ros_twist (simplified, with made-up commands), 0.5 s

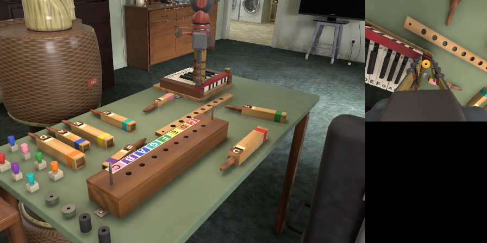R 584 138 87, 1 0 -100, 24 -97 0, 23. Base. Camera 925 -950 468, -31 84 -44, 93 36 3

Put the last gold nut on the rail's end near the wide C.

twist: {linear: {x: -0.002, y: 0.003, z: -0.001}, angular: {x: 0.02, y: 0.00, z: -2.21}}
gripper: {position: 0.013}
cmd_vel: {linear: {x: 0.000, y: 0.000}, angular: {z: 0.000}}
